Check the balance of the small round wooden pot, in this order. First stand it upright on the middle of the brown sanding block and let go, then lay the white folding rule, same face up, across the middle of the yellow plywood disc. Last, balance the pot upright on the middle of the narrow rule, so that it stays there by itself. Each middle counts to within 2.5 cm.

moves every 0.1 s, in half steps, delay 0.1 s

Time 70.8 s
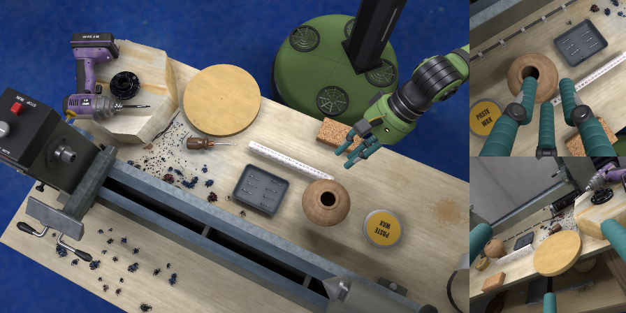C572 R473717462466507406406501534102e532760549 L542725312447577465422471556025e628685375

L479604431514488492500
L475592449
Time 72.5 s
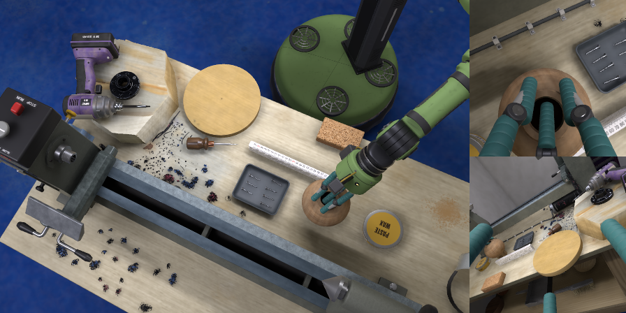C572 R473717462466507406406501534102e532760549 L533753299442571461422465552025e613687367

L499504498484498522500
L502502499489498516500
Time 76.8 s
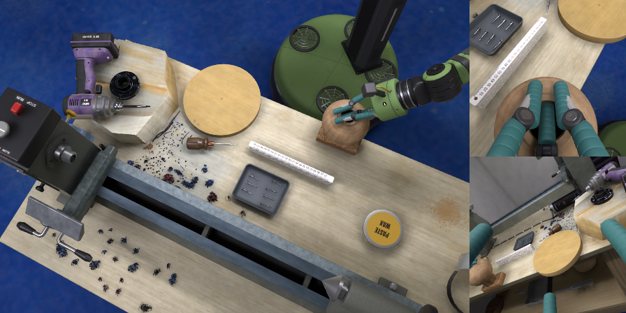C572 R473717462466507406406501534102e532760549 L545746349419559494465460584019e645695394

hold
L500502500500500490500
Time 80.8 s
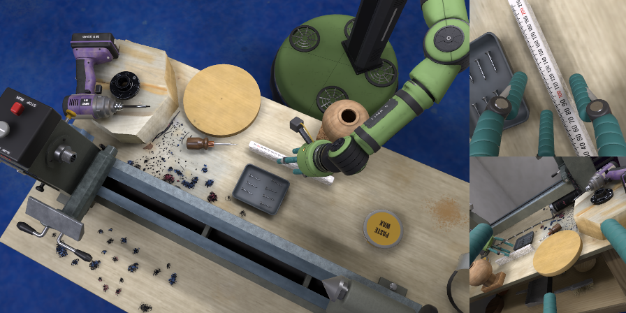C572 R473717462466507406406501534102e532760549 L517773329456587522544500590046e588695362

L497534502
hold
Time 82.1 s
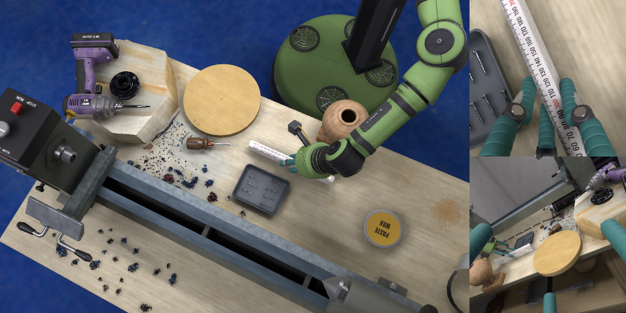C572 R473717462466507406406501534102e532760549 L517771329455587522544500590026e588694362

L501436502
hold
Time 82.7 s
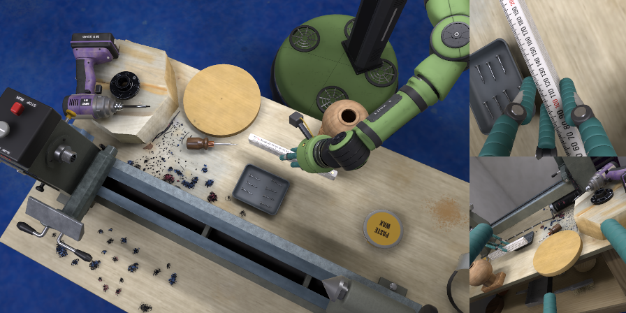C572 R473717462466507406406501534102e532760549 L517763329455587522544500590026e591691362

L478498521501496502500
L456498545500494500500
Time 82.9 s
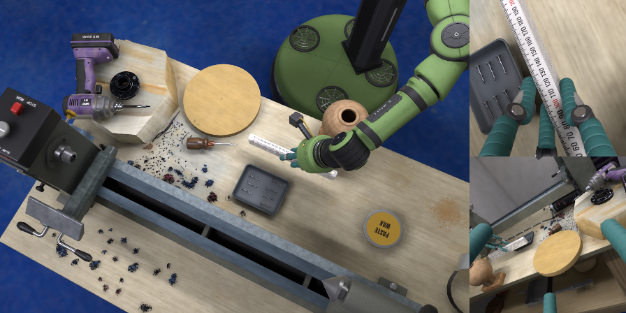C572 R473717462466507406406501534102e532760549 L516763329455587522544500590026e591691362

L429498573500486500500
L412498590500478500500
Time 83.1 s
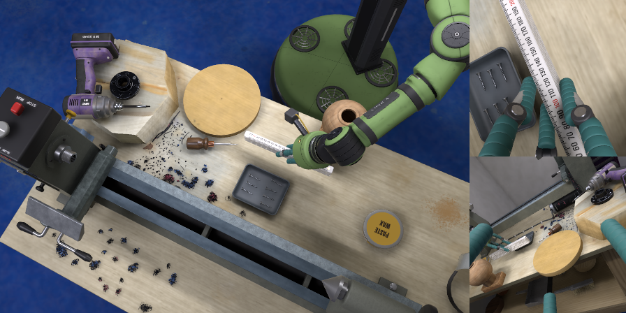C572 R473717462466507406406501534102e532760549 L512763334455587520541500591026e591691362

L401496601500472500500
L399496605501470502500
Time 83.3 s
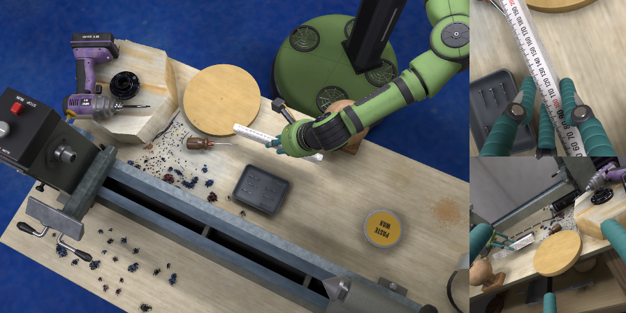C572 R473717462466507406406501534102e532760549 L504763342454587517534500594026e590691362

L397496606501470502500
L397496606501470502500e439496498
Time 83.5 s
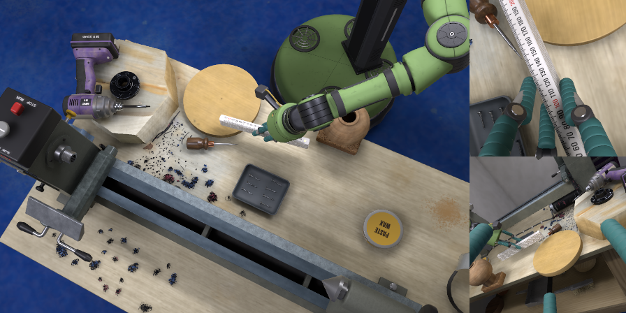C572 R473717462466507406406501534102e532760549 L494763352452587512525500597026e587691361

L396496608501470502500e426492501
L397498606501470502500
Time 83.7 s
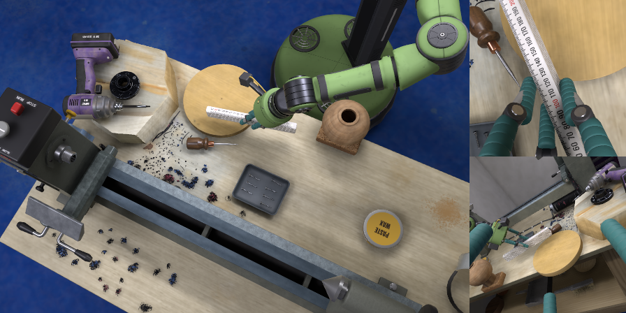C572 R473717462466507406406501534102e532760549 L485763361451587508517500599026e581691361

L404506602500474500500
L414518592500480500500
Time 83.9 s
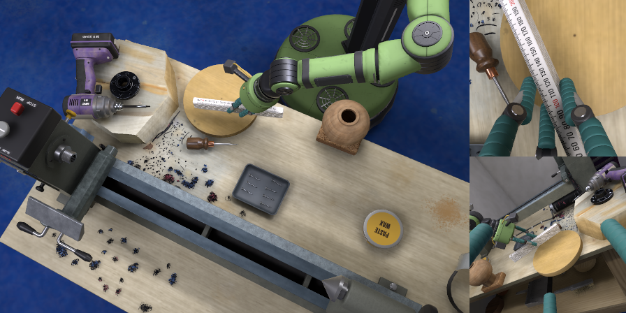C572 R473717462466507406406501534102e532760549 L480763367451587506511500599026e574691362

L439534565
L464544539
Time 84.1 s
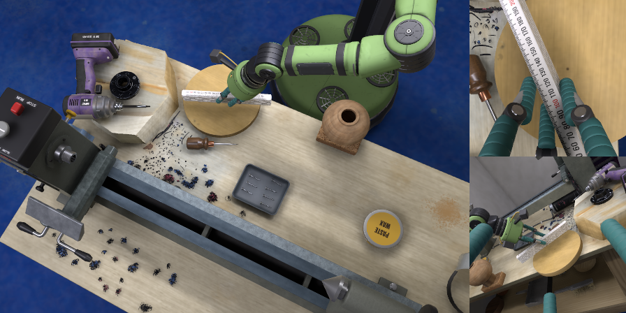C572 R473717462466507406406501534102e532760549 L472766374451587503507500600026e567692363

L485542516
L496532505
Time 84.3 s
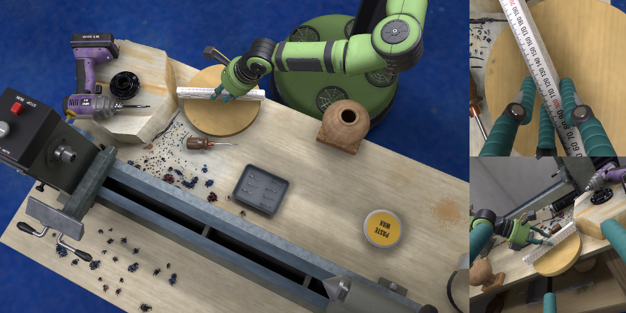C572 R473717462466507406406501534102e532760549 L471769375451587503506500600026e564693364

hold
hold
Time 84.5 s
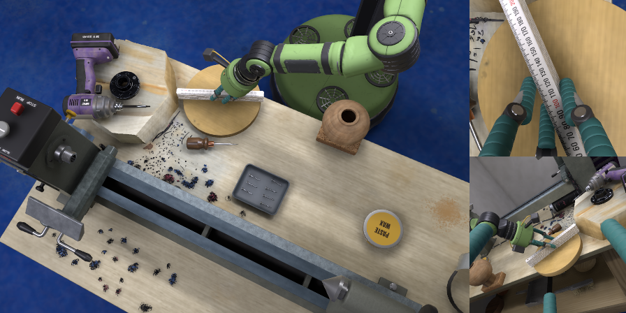C572 R473717462466507406406501534102e532760549 L471771376450587503506500600026e563694364

hold
hold
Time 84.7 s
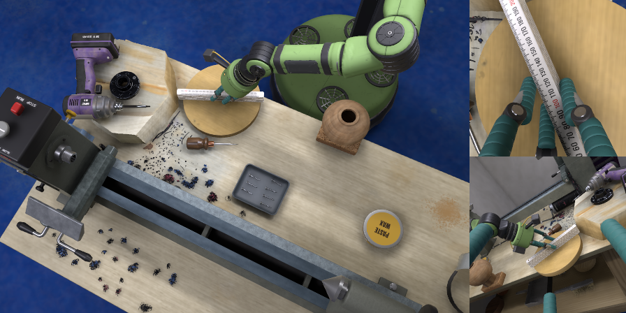C572 R473717462466507406406501534102e532760549 L471771376450587503506500600026e563694364

hold
L500500500500500500521
hold
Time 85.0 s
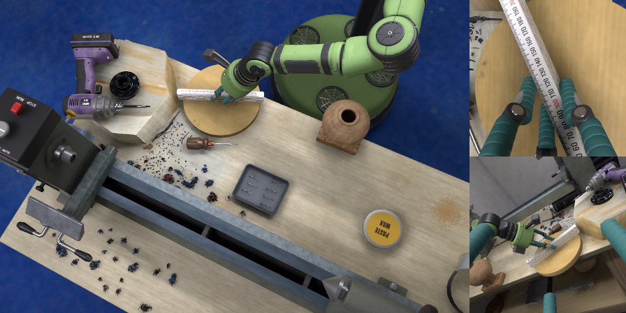C572 R473717462466507406406501534102e532760549 L471771376450587503506500600026e563694364

L500500500
hold
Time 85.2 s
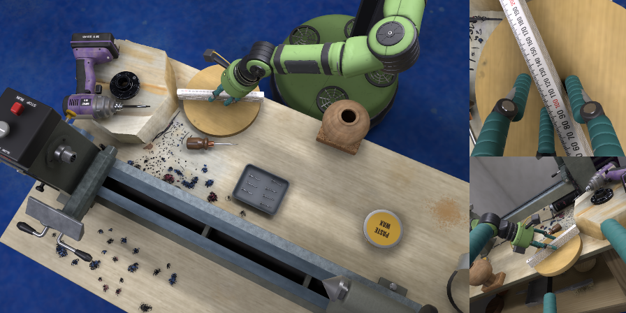C572 R473717462466507406406501534102e532760549 L471771376450587503506500600047e563694364

hold
hold
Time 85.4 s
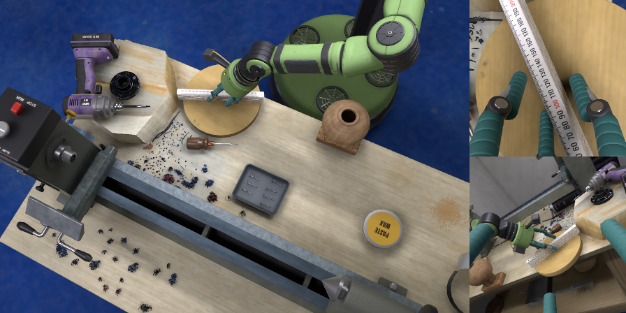C572 R473717462466507406406501534102e532760549 L471771376450587503506500600047e563694364

L502496499
L504486499
L506468498
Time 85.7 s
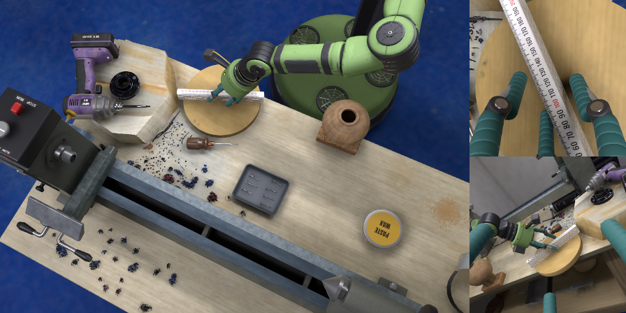C572 R473717462466507406406501534102e532760549 L471770376450587503506500600047e564694364

L507452500
L514432499
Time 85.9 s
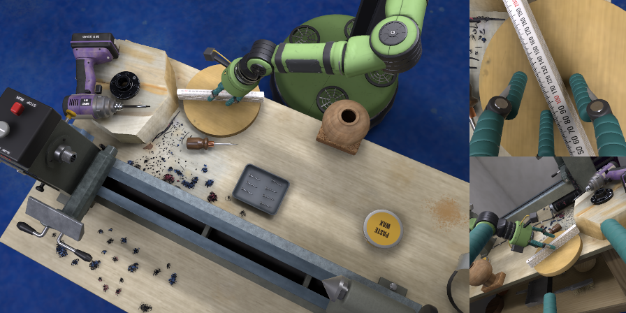C572 R473717462466507406406501534102e532760549 L472766376450587503506500600047e565693364

L520412497
L538400491503496500500
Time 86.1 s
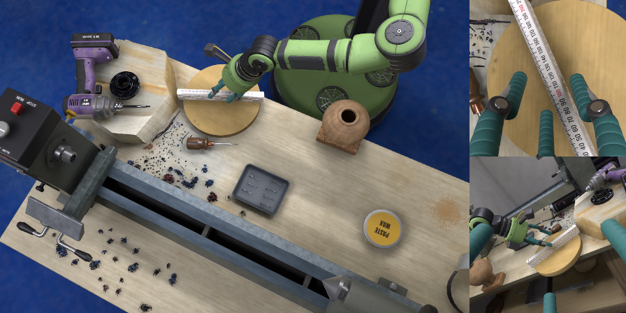C572 R473717462466507406406501534102e532760549 L473761375450587503506500600047e568691363

L562398483506492501500
L588410474510486503500
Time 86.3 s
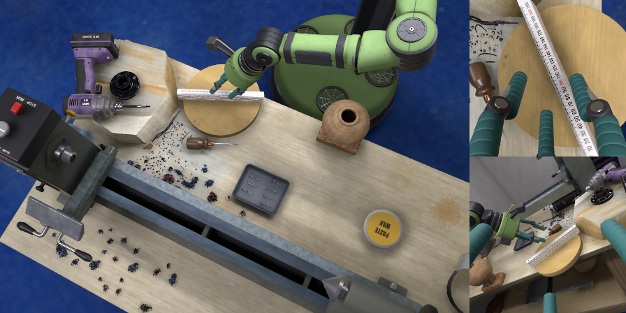C572 R473717462466507406406501534102e532760549 L479751374450586503504499600047e573688362

L608428467512484503500
L621444462514480505478
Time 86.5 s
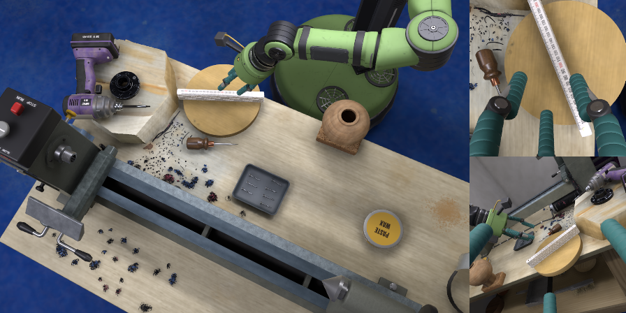C572 R473717462466507406406501534102e532760549 L485746372449586503500496600047e583687361

L626454461515480504500
L630460461515478504500
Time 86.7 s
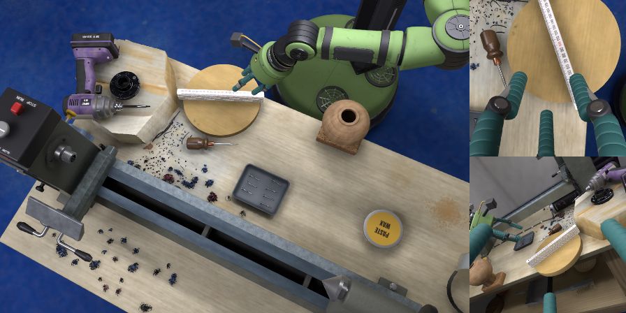C572 R473717462466507406406501534102e532760549 L495742369447585503495493600036e594687362

L630460461515478504500
L632462459515478504500e634516550
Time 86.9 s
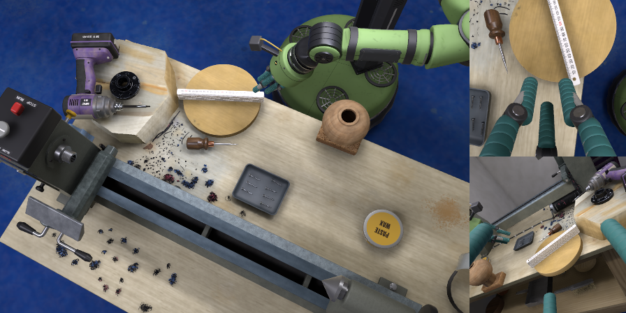C572 R473717462466507406406501534102e532760549 L505739366446584504489489599025e606687364

L632462459515478504500e629526559
L632464459515478504500
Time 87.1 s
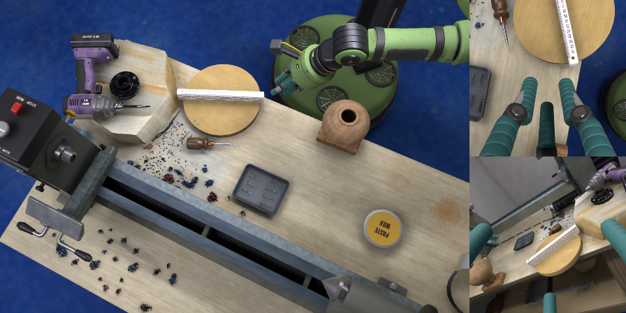C572 R473717462466507406406501534102e532760549 L518735362445583503482484597025e616689369

L632464459515478504500
L630464461515480504500
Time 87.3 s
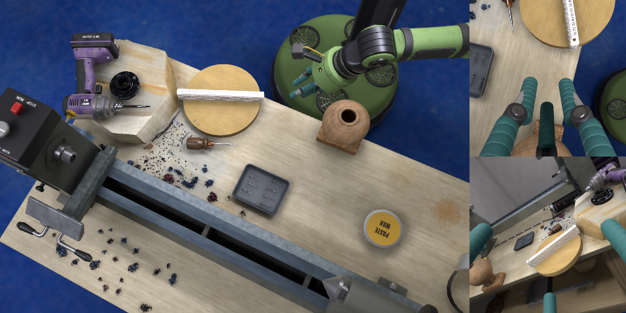C572 R473717462466507406406501534102e532759549 L528732358443582503476479595025e626691374

L632464459515480504500
L629472459514480502500e571522569
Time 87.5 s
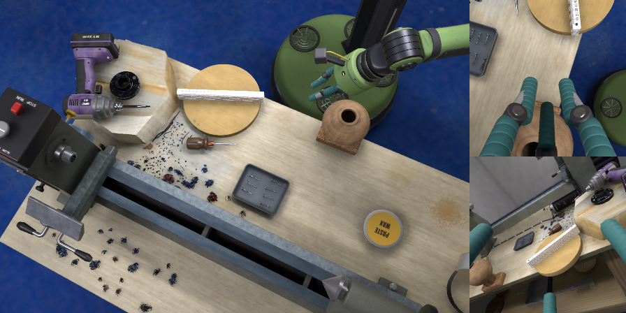C572 R473717462466507406406501534102e532759549 L539729355442581504471475593025e633693380

L625490457511482502500
L597516463508488501500
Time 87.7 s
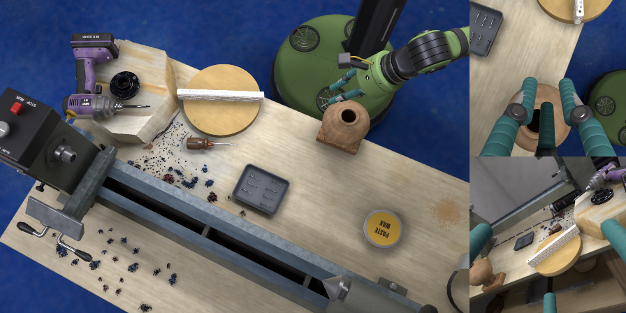C572 R473717462466507406406501534102e532760549 L546727353442581503468473591025e639695386

L553544473
L515552486
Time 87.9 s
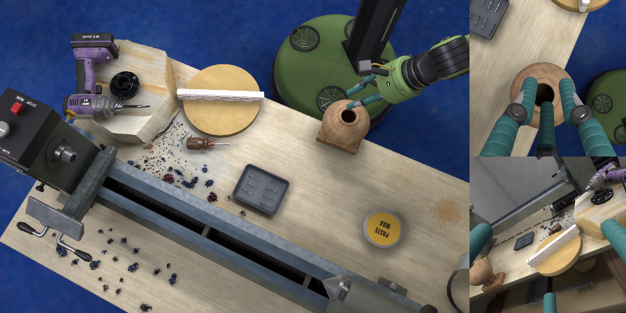C572 R473717462466507406406501534102e532760549 L553731350441581504466471589025e641696389

L498540494502498499500
hold
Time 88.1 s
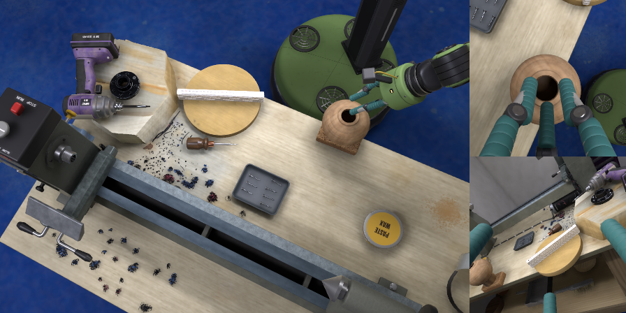C572 R473717462466507406406501534102e532760549 L553734349441581504465471589025e642696389

hold
hold
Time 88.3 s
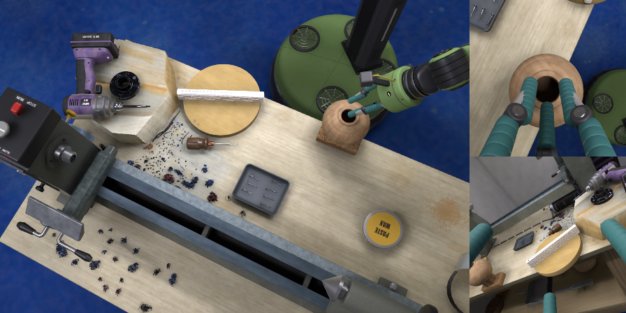C572 R473717462466507406406501534102e532760549 L552735349441581504465471589025e642696389

hold
L490514500500500503500
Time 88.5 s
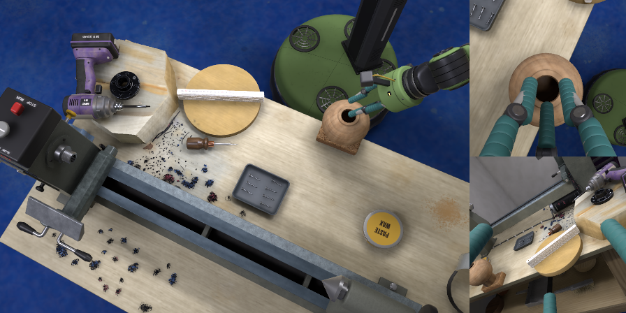C572 R473717462466507406406501534102e532760549 L553735350441581503465471589025e642696389

L480530500501500504500
L473544500500500507500e494514495
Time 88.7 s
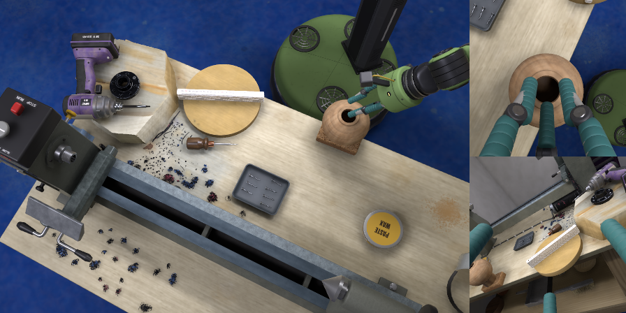C572 R473717462466507406406501534102e532760549 L551737350440580504465470589025e641696389

L470548500500500510500e491522494
L473544500500500517500
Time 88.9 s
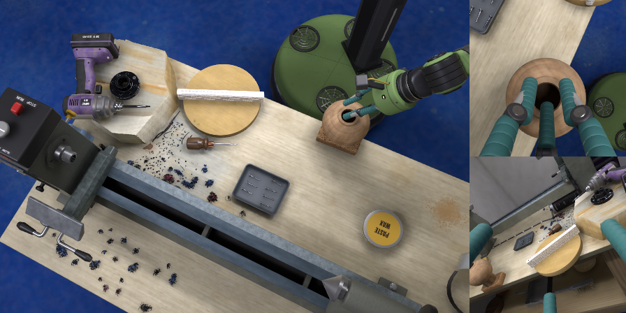C572 R473717462466507406406501534102e532760549 L548741350438578504466469589025e641698388

L477536500501500522500
L483528500501500529500
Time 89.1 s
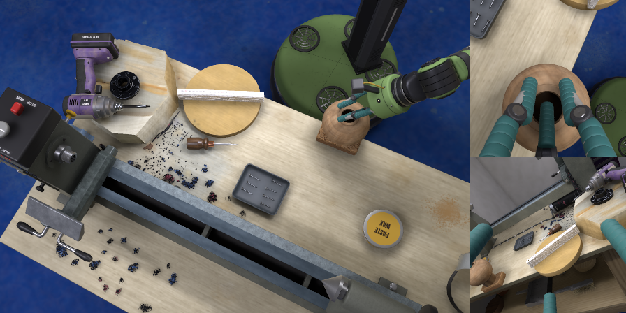C572 R473717462466507406406501534102e532760549 L546744350433574504468467589025e640700389

L488518501501500532494
L493510500501500532500
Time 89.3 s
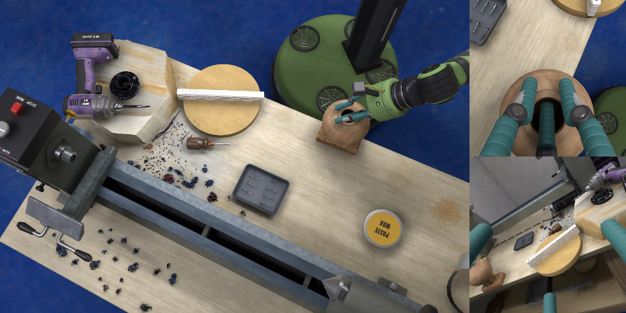C572 R473717462466507406406501534102e532760549 L546746350427568504472464589019e641703391

L497504500502498526500
L500502500502500519500
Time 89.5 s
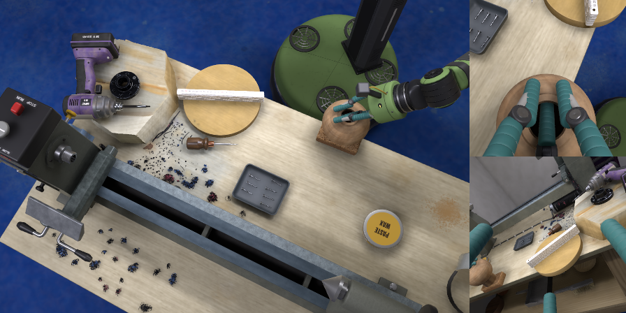C572 R473717462466507406406501534102e532760549 L545746350422563504474461588019e642707393

L500502500501500512481
L500500500501500504500
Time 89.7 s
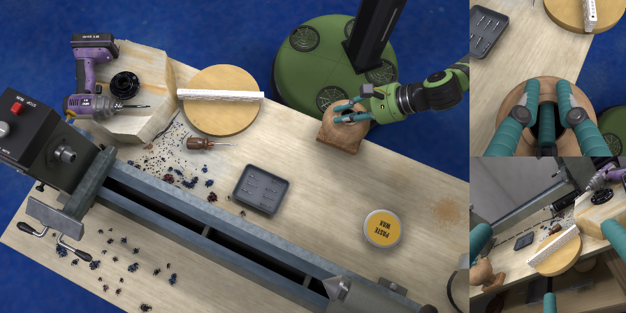C572 R473717462466507406406501534102e532760549 L545746350420560505475460588014e642709394

L500498500
hold
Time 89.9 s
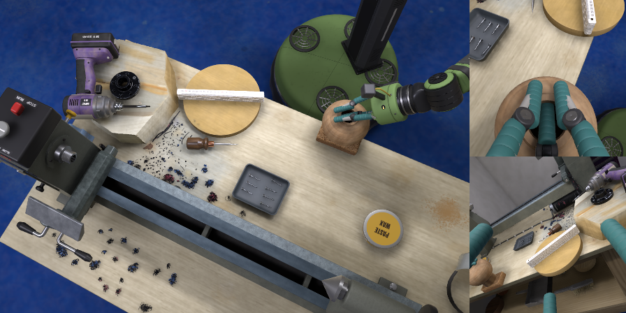C572 R473717462466507406406501534102e532760549 L545746350420560505475460588014e642709394

hold
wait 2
L500496500
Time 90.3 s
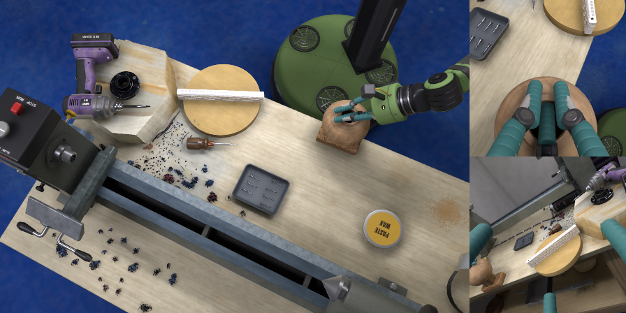C572 R473717462466507406406501534102e532760549 L545746350420560505475460588014e642709394

L500490500
L501472502
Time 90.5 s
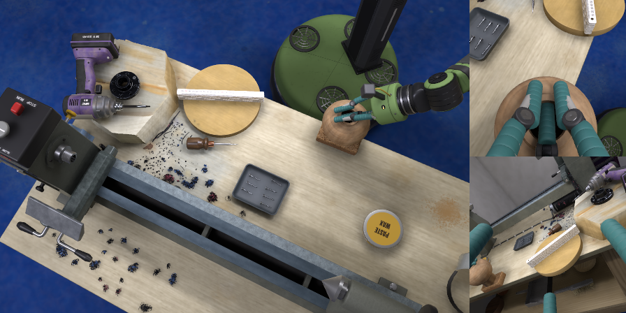C572 R473717462466507406406501534102e532760549 L545746349420560505475460588014e642708394

L497452502e500492497
L486430505
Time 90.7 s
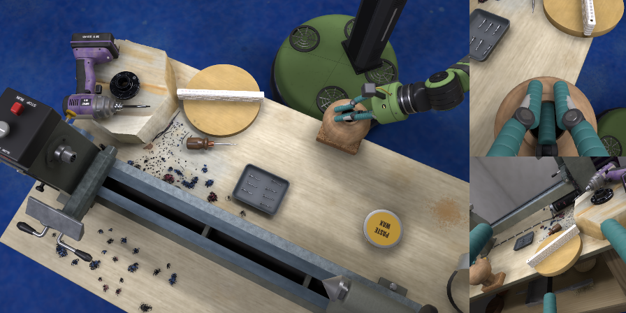C572 R473717462466507406406501534102e532760549 L545743350420560505475460588014e642708394

L474422509
L477440510
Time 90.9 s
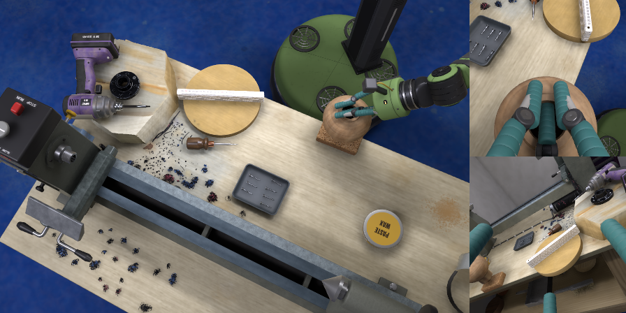C572 R473717462466507406406501534102e532760549 L543735350420560505475460588014e642706393

L483466508
hold
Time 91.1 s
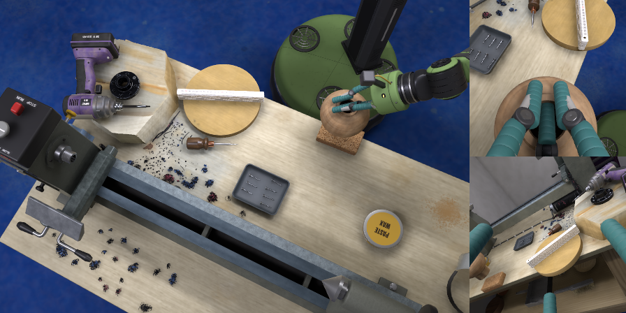C572 R473717462466507406406501534102e532760549 L542733351421561505475460588014e642704392

L498494501
hold
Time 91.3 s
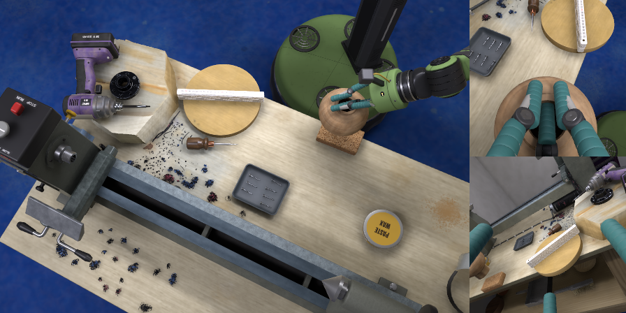C572 R473717462466507406406501534102e532760549 L542733351420560505475460588014e642704392

hold
L476500508
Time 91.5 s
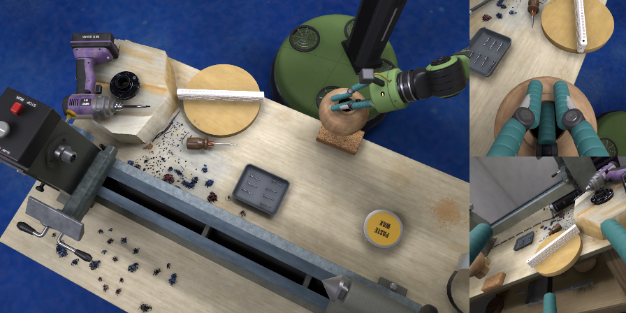C572 R473717462466507406406501534102e532760549 L542732351420560505475460588014e642704392

L449502518
L417502529e468484457
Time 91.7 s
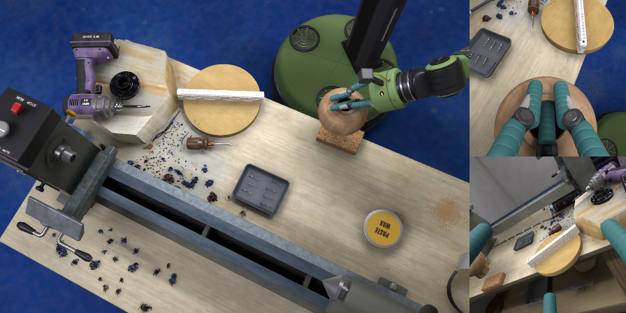C572 R473717462466507406406501534102e532760549 L539732352420560505475460588014e641704390

L396502538e455478443
L384502542e444472435
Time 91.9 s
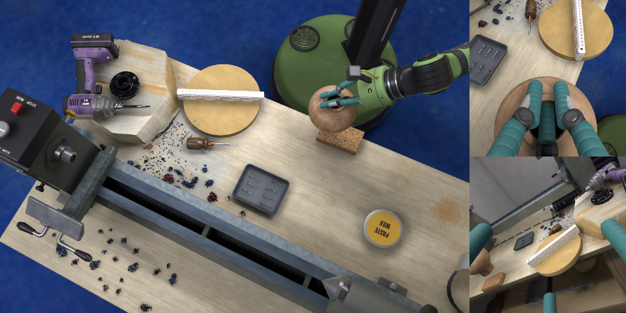C572 R473717462466507406406501534102e532760549 L531733354420560505475460588014e638702386

L378502544e428464427
L376502545e418464426
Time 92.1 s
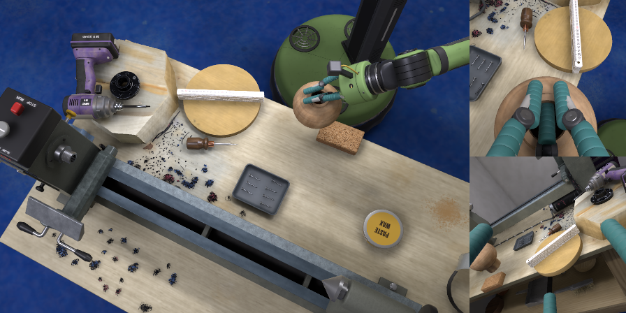C572 R473717462466507406406501534102e532760549 L519733358420560505475460588014e632700381

L375502546
L375502546
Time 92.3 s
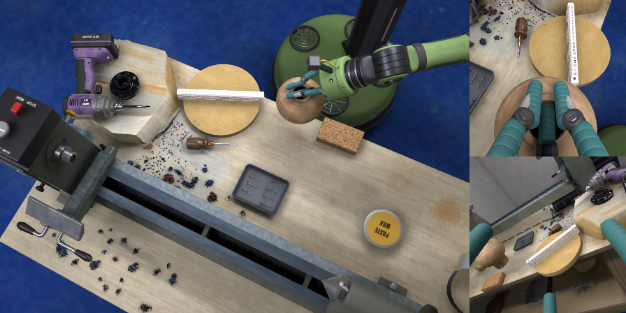C572 R473717462466507406406501534102e532760549 L509733362420560505475460588014e625697375

L375502546
L375502546500500503500
